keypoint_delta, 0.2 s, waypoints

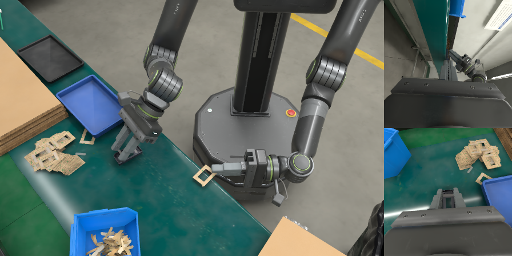R -177 782 550, -57 71 -41, -59 0 81, 27. L 66 806 510, -100 0 -4, 0 -100 0, 0. Camera 814, 0 78 62, 100 -1 0

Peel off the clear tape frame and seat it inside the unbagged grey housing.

R501505500497501504502501497 L501500498499497502500506502
